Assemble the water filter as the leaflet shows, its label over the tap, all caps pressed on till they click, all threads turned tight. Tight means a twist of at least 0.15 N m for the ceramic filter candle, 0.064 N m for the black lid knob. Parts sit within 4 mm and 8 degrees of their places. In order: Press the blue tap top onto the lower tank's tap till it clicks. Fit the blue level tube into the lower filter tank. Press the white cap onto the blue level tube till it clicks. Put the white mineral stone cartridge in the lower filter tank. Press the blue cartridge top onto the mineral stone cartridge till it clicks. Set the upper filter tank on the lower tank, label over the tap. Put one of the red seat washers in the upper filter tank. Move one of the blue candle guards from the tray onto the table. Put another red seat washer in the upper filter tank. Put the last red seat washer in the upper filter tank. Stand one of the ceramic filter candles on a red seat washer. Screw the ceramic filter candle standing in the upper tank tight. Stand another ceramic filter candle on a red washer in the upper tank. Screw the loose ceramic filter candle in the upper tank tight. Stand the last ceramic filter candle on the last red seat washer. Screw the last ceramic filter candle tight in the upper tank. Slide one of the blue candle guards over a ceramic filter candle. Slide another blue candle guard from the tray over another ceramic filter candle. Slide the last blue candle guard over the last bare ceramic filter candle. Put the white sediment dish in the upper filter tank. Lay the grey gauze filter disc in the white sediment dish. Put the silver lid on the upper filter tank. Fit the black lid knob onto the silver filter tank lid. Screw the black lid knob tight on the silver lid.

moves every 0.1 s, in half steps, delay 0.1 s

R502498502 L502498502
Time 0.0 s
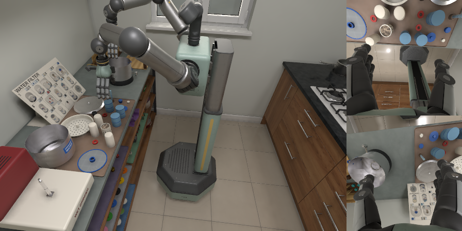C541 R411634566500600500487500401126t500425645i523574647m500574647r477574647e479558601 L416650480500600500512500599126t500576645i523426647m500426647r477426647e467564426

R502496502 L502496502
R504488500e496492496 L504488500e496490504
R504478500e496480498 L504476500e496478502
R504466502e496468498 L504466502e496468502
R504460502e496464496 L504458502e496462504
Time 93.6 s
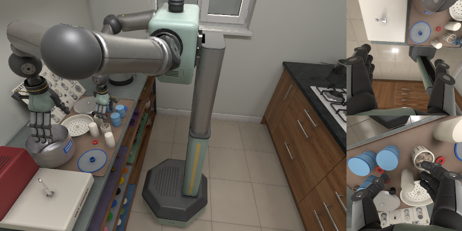C541 R408688471497600502468501405067t500457645i523542646m500541647r477541647e421584537 L397625383500600500512500599126t500576645i523426647m500426647r477426647e456537341

R500512444498510497500
R501506467499506498500
R501502487
R503500498
R504498502
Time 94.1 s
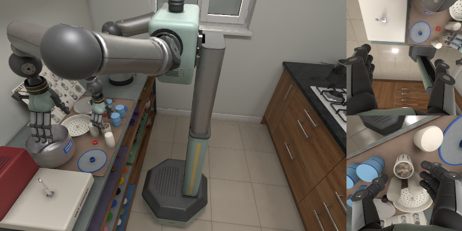C541 R407691459500600501461501408067t500457645i523542646m500541647r477541647e421589523 L397625383500600500512500599126t500576645i523426647m500426647r477426647e456537341

hold
hold
hold
R501498504
R502498506
hold
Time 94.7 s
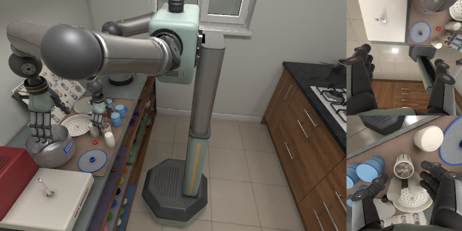C541 R407691459500600501461501408067t500457645i523542646m500541647r477541647e421589523 L397625383500600500512500599126t500576645i523426647m500426647r477426647e456537341

hold
hold
R500518503
R496538505
R499544506
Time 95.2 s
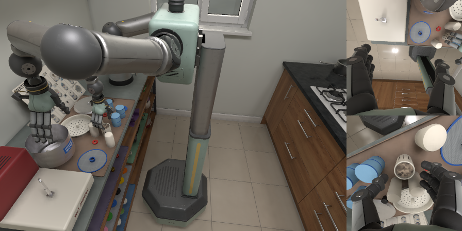C541 R407694460500600501462501408067t500457645i523542646m500541647r477541647e422589523 L397625383500600500512500599126t500576645i523426647m500426647r477426647e456537341

R499542506
R501530504
R501516502
hold
hold
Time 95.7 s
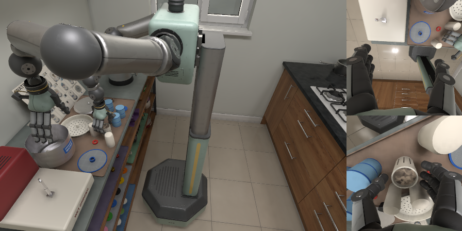C541 R406702460500600501462501408067t500457645i523542646m500541647r477541647e423595522 L397625383500600500512500599126t500576645i523426647m500426647r477426647e456537341

R501498502t500502500i500498500m500498500r500498500
Rt500505500i500495500m500495500r500495500
Rt500509500i500491500m500491500r500491500
Rt500511500i500489500m500489500r500489500
Rt500512500i500488500m500489500r500489500
Rt500507499i500497499m500497499r500497499
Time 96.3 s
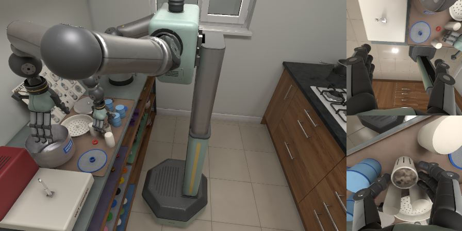C541 R406702460500600501462501408053t500463645i523534647m500534647r477534647e423595522 L397625383500600500512500599126t500576645i523426647m500426647r477426647e456537341

Rt500517495i500494498m500490497r500494498
Rt500529490i500490497m500483496r500489497
Rt500529489i500488497m500480495r500488497
Rt500531488i500484496m500472493r500485496
Ri500484496r500485496
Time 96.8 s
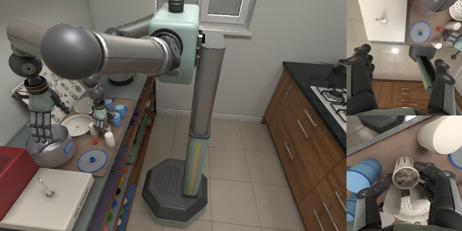C541 R406702460500600501462501408047t500471644i523527645m500535647r477526645e423595522 L397625383500600500512500599126t500576645i523426647m500426647r477426647e456537341

hold
hold
R502484503
R502468503
R502442503e490462510
R502416503e488450514
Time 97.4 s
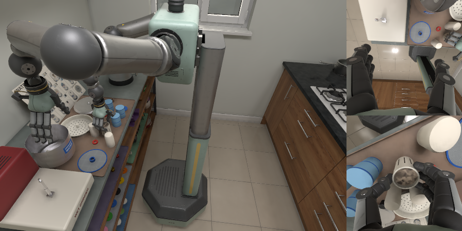C541 R406698460500600501462501408047t500470644i523526645m500535647r477526645e423594523 L397625383500600500512500599126t500576645i523426647m500426647r477426647e456537341

R501396504e486432512
R503392510499502498500e486408512
R500398527500506500500e492394523
R499416547500512500500e498400538
R499440574500516500500e504430558
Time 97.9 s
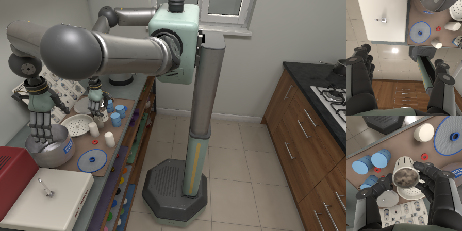C541 R406671464499600500459500409047t500470644i523526645m500535647r477526645e419572528 L397625383500600500512500599126t500576645i523426647m500426647r477426647e456537341

R495456594500522500500e509460579
R494476612500526497500e515484597
R494488622500528497500e522490604
R493492625500528500500
R494492627501530502500
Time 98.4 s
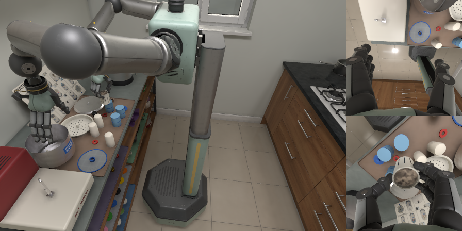C541 R404663492500600500439500421047t500470644i523526645m500535647r477526645e423561552 L397625383500600500512500599126t500576645i523426647m500426647r477426647e456537341

R495490624500530500500
R494492627502530499500e551494596
R495492624502528499500e552490581
R493492625500530500500e558494579
R493492628500530500500e561498572
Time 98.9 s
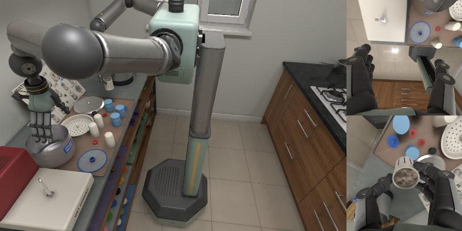C541 R402661527500600500419500441047t500470644i523526645m500535647r477526645e436559580 L397625383500600500512500599126t500576645i523426647m500426647r477426647e456538341

R495492624503528500500
R495490624503530500500
R493490625500530500500
R493492625500530500500e551504540
R495492624501530502500e544500530
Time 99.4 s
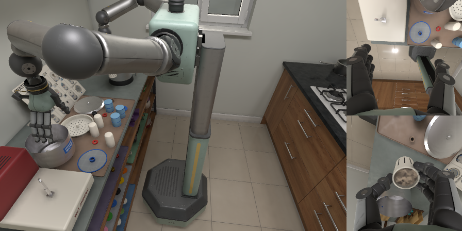C541 R400660561501600500406501467047t500470644i523526645m500535647r477526645e454560598 L397625383500600500512500599126t500576645i523426647m500426647r477426647e456538341

R495492624501528502500e540500525
R494492622500528500500e530504518
R494490622502530499500e517502510
R495490621502530499500
R495496621503530500500
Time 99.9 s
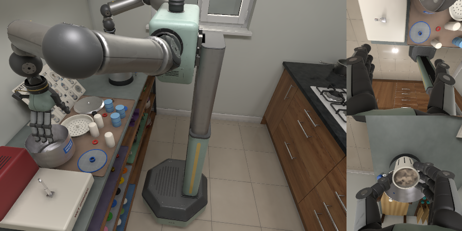C541 R398658596501600500400501495047t500470644i523526645m500535647r477526645e465560606 L397624383500600500512500599126t500576645i523426647m500426647r477426647e456538341

R494506612501526502500
R494528585501520502500
R499556557503514500500
R501580529502508499500
R501590509
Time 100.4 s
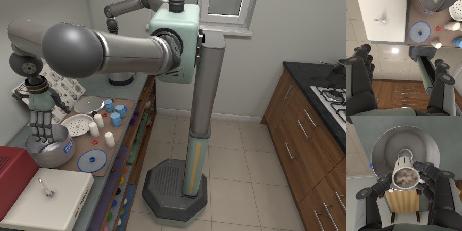C541 R397667620501600500401501515047t500470644i523526645m500535647r477526645e463566605 L397624383500600500512500599126t500576645i523426647m500426647r477426647e456538341

R500568497501500502500
R502542496
R502516496
hold
hold
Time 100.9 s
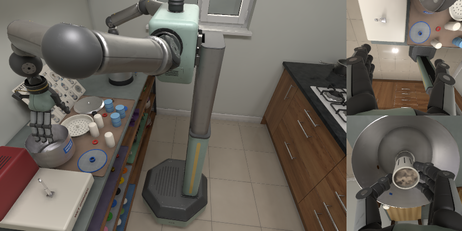C541 R396681620501600501401501515047t500470644i523526645m500535647r477526645e459574603 L397624383500600500512500599126t500576645i523426647m500426647r477426647e456538341

hold
R502498499
hold
hold
R502496496
hold
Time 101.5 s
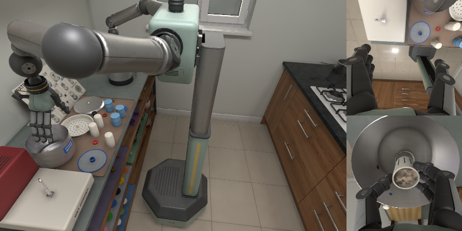C541 R396681620501600501401501515047t500470644i523526645m500535647r477526645e460574603 L397625383500600500512500599126t500576645i523426647m500426647r477426647e456538341

hold
hold
R503504498
R504512499500500503500
R504522499499500506500t500530489
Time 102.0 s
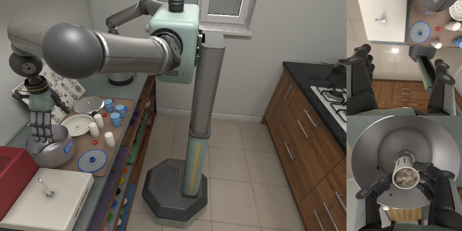C541 R396682620501600501401501515047t500470644i523526645m500535647r477526645e459574603 L397625383500600500512500599126t500576645i523426647m500426647r477426647e456538341

R507530500499500506500
R504530499498500504500
R504526499
R502520496500500503500
R502516496
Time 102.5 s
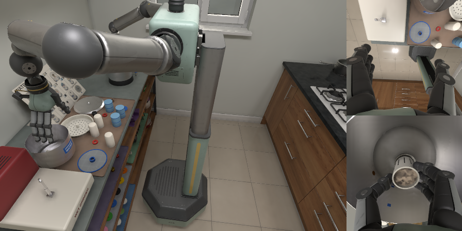C541 R397690620498600499401498515047t500470644i523526645m500535647r477525645e460579603 L397624383500600500512500599126t500576645i523426647m500426647r477426647e456538341

R503510498
R502506499
hold
hold
hold
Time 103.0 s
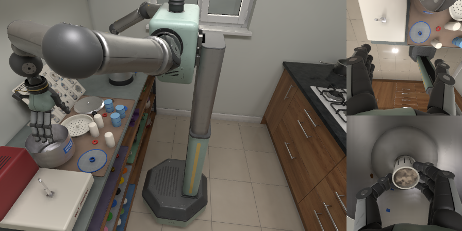C541 R397693620497600499401497515047t500470644i523526645m500535647r477525645e460580603 L397625383500600500512500599126t500576645i523426647m500426647r477426647e456537341

Rt500516496i500492498m500486497r500493498
R503498500t500499500i500499500m500499500r500499500
Ri500501500m500501500r500501500
hold
Rt500501500i500501500m500501500r500501500
Rt500499500i500501500m500501500r500501500
Rt500496500i500505500m500505500r500506500
Rt500491500i500512500m500508499r500513500
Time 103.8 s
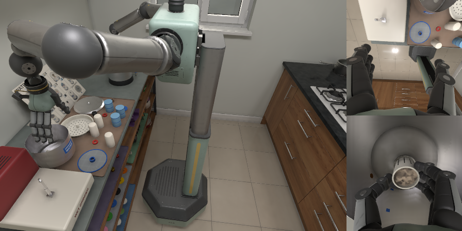C541 R397693620497600499401497515052t500468644i523528646m500537647r477527646e460580603 L397625383500600500512500599126t500576645i523426647m500426647r477426647e456537341

Rt500491501i500513501m500506500r500513501
R504496499t500494501i500508501m500502500r500508501
Ri500502500m500498500r500502500
Ri500499500m500497500
Rm500497500r500499500
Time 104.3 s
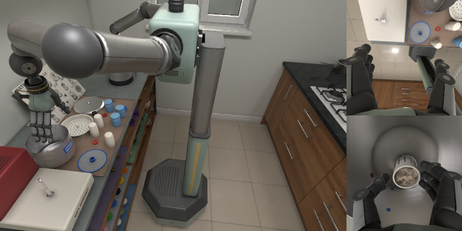C541 R397693620497600499401497515066t500459645i523540647m500543647r477540647e461580603 L397625383500600500512500599126t500576645i523426647m500426647r477426647e456537341

Rm500497500
R502486499
R502462499e498476504
R502434496500496500500t500504500i500497500m500497500r500497500
R506408491500492500500t500507500i500493500m500494500r500493500
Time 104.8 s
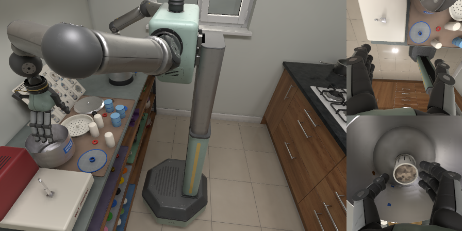C541 R397687620497600499401497515062t500459645i523539646m500539647r477539646e461578604 L397624383500600500512500599126t500576645i523426647m500426647r477426647e456537341

R511416470502476499500t500510500i500490500m500491500r500490500
R516446440502448499500t500512500i500488500m500489500r500488500
R520470417500430497500t500511500i500489500m500488500r500490500
R522482411500424497500t500509498i500496499m500495499r500496499e503478500
R522488411500422497500t500501500i500499500m500499500r500499500e495480496
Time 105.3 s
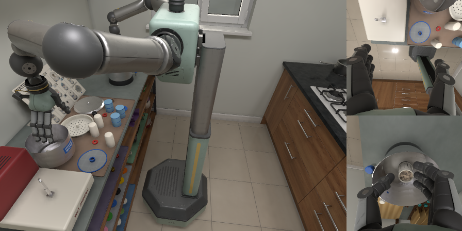C541 R400672606498600499404497473037t500472645i523525646m500526647r477526647e468568608 L397624383500600500512500599126t500576645i523426647m500426647r477426647e456537341

R524494409499422498500t500502500i500498500m500498500r500498500e491486494
R524502409500424500500t500508498i500496499m500496499r500496499
R524512409500424500500t500520493i500490497m500489497r500490497
R523520408500422500500t500501500i500499500m500499500r500499500e474512487
R522530411502424499500e467518484
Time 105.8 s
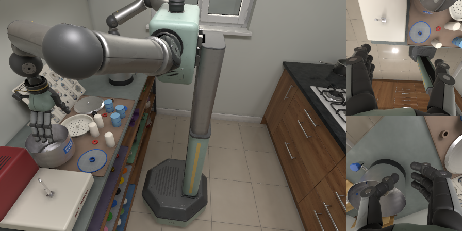C541 R406673580499600499449498414018t500483642i523520645m500520645r477520645e467565607 L397624383500600500512500599126t500576645i523426647m500426647r477426647e456538341

R522536411502424499500i500504502m500504502r500504502e455514475
R522538411500424500500
R524542409500424500500
R524542409500422500500e451534466 Le498498501
R522542411500422500500
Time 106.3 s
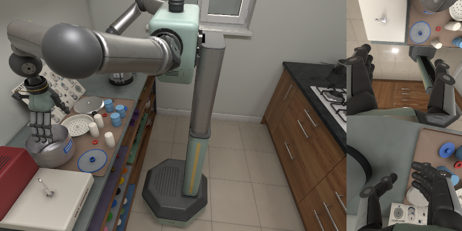C541 R412684556501600500520500402029t500476644i523523646m500523647r477523646e455569600 L397625383500600500512500599126t500576645i523426647m500426647r477426647e456537341

R525542411498424501500
R524542409498422501500
R524542409500424500500
R523540415500428500500e444524432
R518534426500436503500e453516438
